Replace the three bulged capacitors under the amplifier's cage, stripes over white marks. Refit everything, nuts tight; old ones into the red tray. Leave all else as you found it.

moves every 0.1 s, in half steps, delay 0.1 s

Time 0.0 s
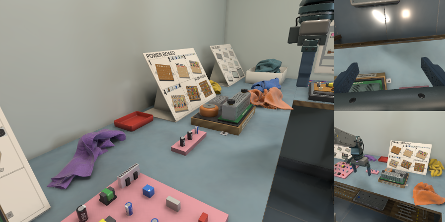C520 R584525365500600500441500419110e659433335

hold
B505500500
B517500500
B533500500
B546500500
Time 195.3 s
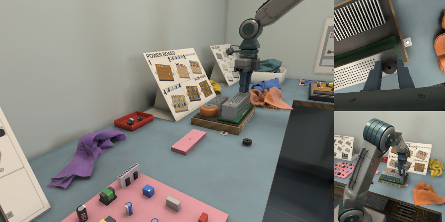C520 R581550441500600500577500564024e637444394

R500502500500598500500
R500502500500614500500
R500502500500616500500
R500502500499618502500
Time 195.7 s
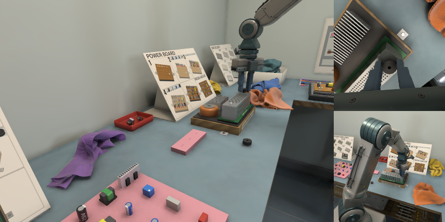C520 R581550441500600500600500509024e634443391

R500502500499618502500
R500502500500618500500
R500502500500618500500
R500502500499618502500
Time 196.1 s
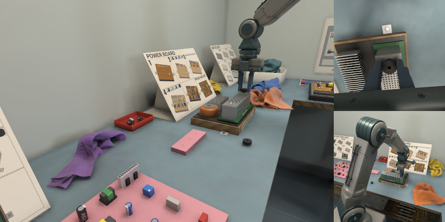C520 R581550441500600500571500430024e630442387

R500502500499618502500
R500502500498618499500
R500502500498616499500
R500502500500616500500
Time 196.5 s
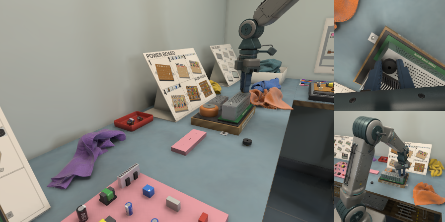C520 R581550441500600500492500400024e626441384

R500502500500618500500
R500502500499618502500
R500502500499618502500
R500502500500618500500
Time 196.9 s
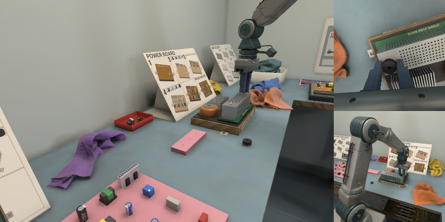C520 R581550441500600500419500442024e622441382

R500502500498618499500
R500502500499618502500
R500502500500616500500
R500502500500616500500
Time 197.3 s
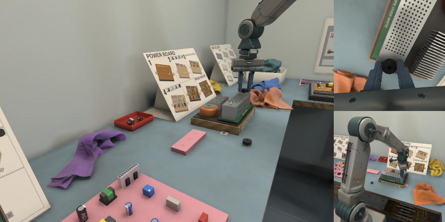C520 R581550441500600500403500525024e619441379

R500502500500618500490
R500502500500618500500
R500502500500618500500
R500502500500618500500
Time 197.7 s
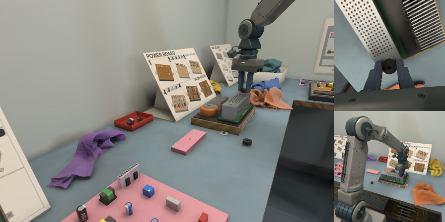C520 R581550441500600500456500590024e614442376

R500502500500618500500e485504491
R500502500500618500500
R500502500499618502500
R500502500500616500500
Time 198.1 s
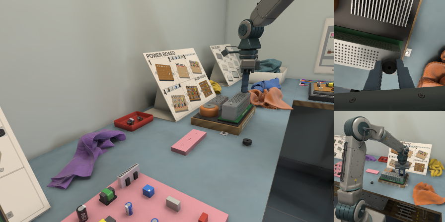C520 R581550441500600500541500591024e610443374

R500502500500602500500e462512477
R500502500500560500500
hold
hold
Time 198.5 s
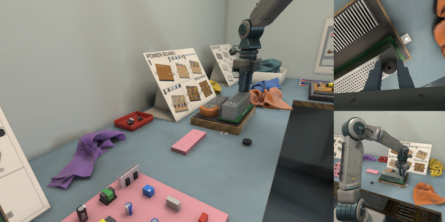C520 R581550441500600500590500544024e605445370

R500502500500500500515
R500502500500500500513
hold
hold
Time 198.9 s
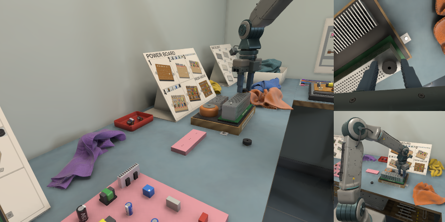C520 R581551441500600500590500543037e604445370

R500498500500498500500
R500498500500464500500
R500500500500418500500
R502500501500392500500
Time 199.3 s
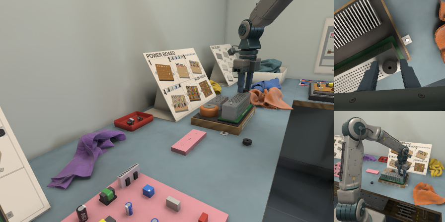C520 R581550441500600500581500559037e605445370

R500500500500384500500
R500500500500382500500
R500500500500382500500
R500500500500382500500
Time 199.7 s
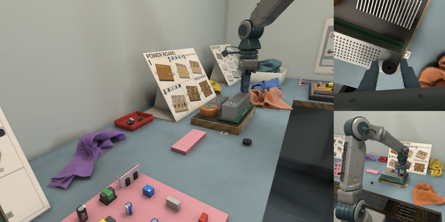C520 R581551441500600500508500600037e610443374

R500500500500382500500
R500500500500384500500
R500500500500384500500
R500500500500382500500
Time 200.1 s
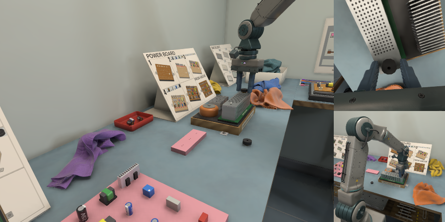C520 R581551441500600500429500571037e615442377

R500500500500382500500
R500498500500382500500
R501500498500382500500
R500500500500384500500
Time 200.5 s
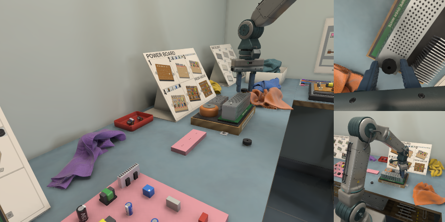C520 R581551441500600500400500491037e619442380

R500500500500384500500
R500500500500382500500
R500500500500382500500
R500500500500382500500
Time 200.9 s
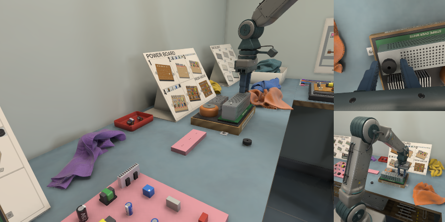C520 R581551441500600500443500418037e623441382

R500500500500384500500
R500500500500384500500
R500500500502382501500
R500500500502382501500
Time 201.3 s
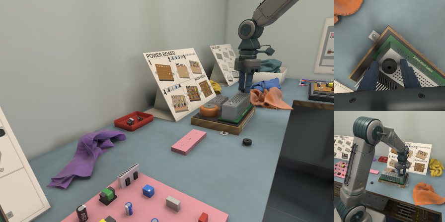C520 R581551441500600500525500403037e626442385

R502500501500382500500
R500500500501382498500
R500500500500384500500
R500500500500384500500
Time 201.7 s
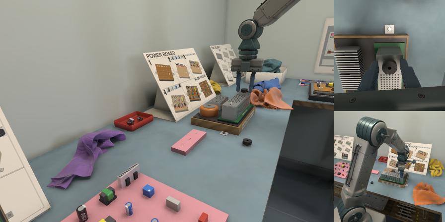C520 R581551441500600500591500458037e630442388

R502500501502382501500
R500500500502382501500
R500500500500384500500
R500500500500418500500
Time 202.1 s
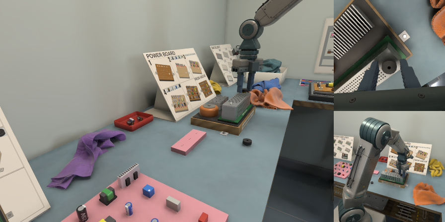C520 R581551441500600500591500542037e634443391

R500500500500464500500
hold
hold
R500500500500502500479
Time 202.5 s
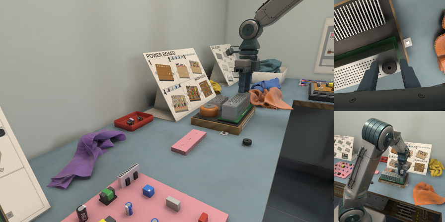C520 R581551441500600500577500564037e636443393

hold
R500500500500500500500
hold
R500500500500502500500
R500500500500534500500
R500500500500580500500
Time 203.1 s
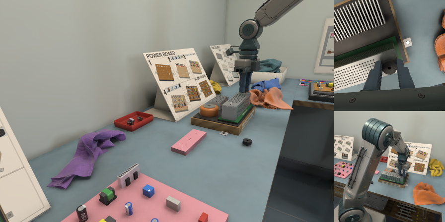C520 R581551441500600500577500564025e636443393

R500500500500610500500
R500500500500618500500
R500500500499618502500
R500500500499616502500
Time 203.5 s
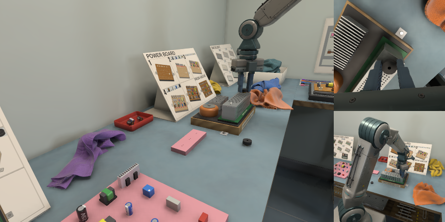C520 R581551441500600500600500498025e632442390

R500500500499616502500
R500500500500618500500
R500500500500618500500
R500500500500618500500
